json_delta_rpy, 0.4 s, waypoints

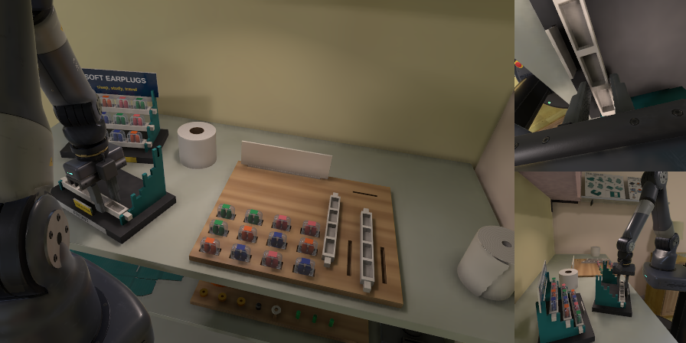R 328 204 793, -1 -9 -100, 100 -3 0, 29. Base. Camera -40 -365 1320, 72 39 -58, 50 -86 5

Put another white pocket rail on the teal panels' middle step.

{"arm": {"position": {"x": 2.8, "y": -5.7, "z": 74.1}, "rotation": {"roll": 0.1, "pitch": -0.1, "yaw": -0.2}}}
